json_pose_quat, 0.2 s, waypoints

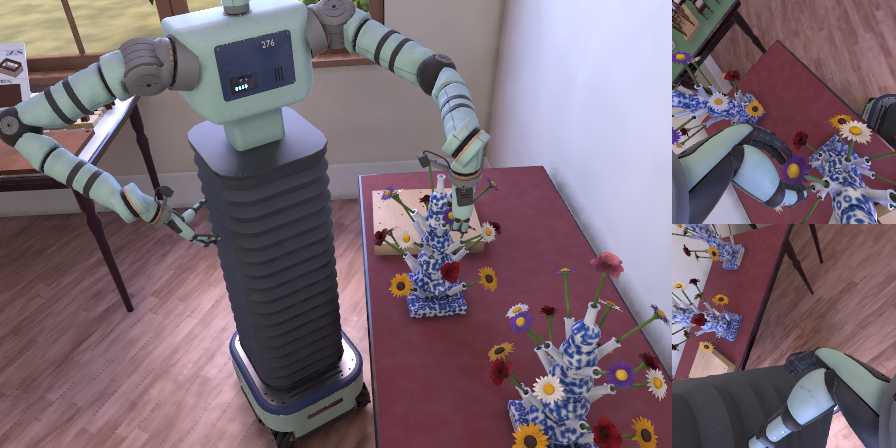R 123 -203 1001, -33 92 -22, 54 -1 -84, 81, tips 13 -10 103, 18 89 104, 3 90 105. L 519 233 1073, -57 30 -77, -73 25 64, 37, tips 13 -14 105, 20 -63 105, 5 -62 106. Base. Camera 1235 -427 1781, -71 37 -60, 50 87 -6
{"right": {"position": [0.123, -0.203, 1.001], "rotation": [0.621, -0.708, -0.331, -0.059], "gripper": 0.081, "thumb": [0.013, -0.010, 0.103], "index": [0.018, 0.089, 0.104], "middle": [0.003, 0.090, 0.105]}, "left": {"position": [0.519, 0.233, 1.073], "rotation": [0.160, 0.531, -0.776, -0.300], "gripper": 0.037, "thumb": [0.013, -0.014, 0.105], "index": [0.020, -0.063, 0.105], "middle": [0.005, -0.062, 0.106]}, "base": [0.000, 0.000, 0.000]}

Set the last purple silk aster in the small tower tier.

{"right": {"position": [0.123, -0.202, 1.001], "rotation": [0.621, -0.708, -0.333, -0.059]}, "left": {"position": [0.520, 0.232, 1.074], "rotation": [0.162, 0.525, -0.780, -0.299], "gripper": 0.047, "thumb": [0.013, -0.007, 0.105], "index": [0.020, -0.070, 0.105], "middle": [0.005, -0.070, 0.105]}, "base": [0.000, 0.000, -0.001]}
